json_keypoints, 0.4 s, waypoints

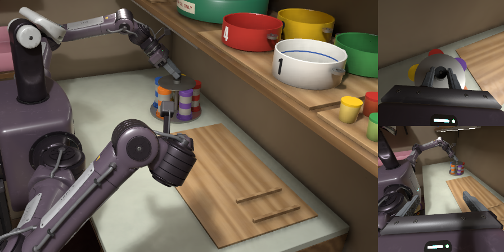R 253 -320 327, 21 91 -36, 98 -22 0, 110. L 623 344 166, 61 -35 -71, -50 -87 0, 31. Base. Camera -54 -1059 827, 41 77 -50, 90 -44 5
{"right": {"points": [228.5, -429.5, 370.7, 190.0, -306.0, 327.1, 316.8, -334.8, 327.6]}, "left": {"points": [550.1, 385.8, 250.8, 610.8, 321.6, 165.6, 636.1, 365.8, 165.6]}, "base": [0.0, 0.0, 0.000]}

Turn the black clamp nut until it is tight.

{"right": {"points": [229.1, -429.8, 370.3, 190.6, -306.3, 326.9, 317.4, -335.0, 327.3]}, "left": {"points": [584.4, 418.5, 247.8, 604.4, 332.8, 162.8, 646.3, 356.2, 162.6]}}
